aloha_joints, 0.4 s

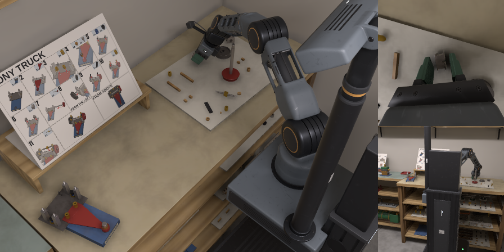R joints 25 55 71 35 39 -73, 658 -208 31, 44 19 -88, 39 -92 0, 36. Torso joints 505. Base. Camera -237 817 1186, 44 -48 -76, -73 -68 0
[0.442, 0.965, 1.244, 0.612, 0.679, -1.282, 0.38, 0.505, 0.000, 0.000, 0.000]

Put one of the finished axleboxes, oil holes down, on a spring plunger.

[0.441, 0.963, 1.254, 0.619, 0.664, -1.293, 0.00, 0.505, 0.000, 0.000, 0.000]
